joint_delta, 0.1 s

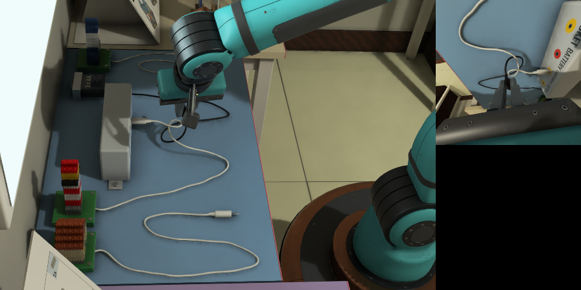R joints -17 -10 125 -27 64 94, 535 53 75, 16 -37 -91, 91 42 -1, 10. Camera 361 930 827, 9 -73 -68, -98 -19 8

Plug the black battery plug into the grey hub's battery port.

R499477524522386237490
